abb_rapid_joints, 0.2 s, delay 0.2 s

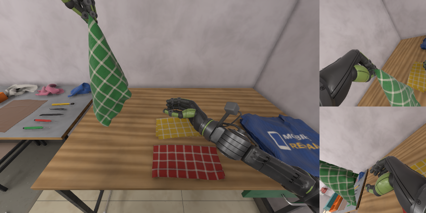R joints 43 47 -47 134 13 -40 139, 478 -32 1030, 26 96 -3, 97 -26 1, 35, tips 15 22 124, 21 72 126, 4 72 126, -12 72 121, -28 74 109. L joints 106 35 -36 70 86 -91 1, 546 192 1285, 28 -33 -90, -70 57 -42, 0, tips 12 -45 124, 22 -49 125, 5 -52 127, -13 -47 122, -28 -49 109. Torso joints 311. Base. Head 0 36. Camera 125 0 1295, 80 0 -60, 0 -100 0
T_ROB_R: MoveAbsJ [43.4,47.3,-46.9,133.7,13.3,-40.0,138.8], vmax, fine, tool0;
T_ROB_R: g_MoveTo 34.8;
T_ROB_R: Set_thumb [15.0,21.9,124.5];
T_ROB_R: Set_index [20.6,71.6,125.8];
T_ROB_R: Set_middle [3.7,71.9,125.6];
T_ROB_R: Set_ring [-12.3,72.1,121.3];
T_ROB_R: Set_little [-27.6,73.8,108.8];
T_ROB_L: MoveAbsJ [106.4,34.8,-36.2,70.3,86.1,-91.1,1.2], vmax, fine, tool0;
T_ROB_L: g_MoveTo 0.0;
T_ROB_L: Set_thumb [12.3,-45.1,123.5];
T_ROB_L: Set_index [22.1,-48.8,125.2];
T_ROB_L: Set_middle [4.9,-51.7,127.1];
T_ROB_L: Set_ring [-12.7,-46.8,122.0];
T_ROB_L: Set_little [-27.6,-48.8,109.2];
Set_torso [310.5];
Set_base [0.0,0.0,0.0];
Set_head [0.0,36.0];

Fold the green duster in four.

T_ROB_R: Set_thumb [14.9,21.6,124.4];
T_ROB_R: Set_index [20.7,71.5,125.9];
T_ROB_R: Set_ring [-12.3,72.2,121.3];
T_ROB_L: Set_thumb [20.4,-82.8,99.6];
T_ROB_L: Set_index [18.0,-26.6,112.8];
T_ROB_L: Set_middle [5.0,-35.6,118.2];
T_ROB_L: Set_ring [-12.7,-46.7,122.0];
T_ROB_L: Set_little [-27.9,-48.4,109.1];
Set_base [0.1,-0.3,0.0];
Set_head [0.0,36.1];
